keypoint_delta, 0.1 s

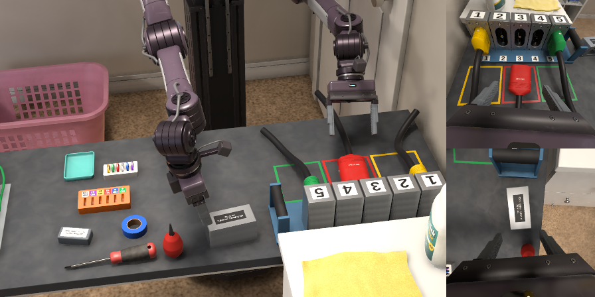R -88 1077 1059, 19 98 5, 26 0 -97, 78. L 275 1091 1317, 0 69 -73, -100 -1 -1, 92. Camera 1191, -3 65 76, 100 4 0

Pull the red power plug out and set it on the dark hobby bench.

done
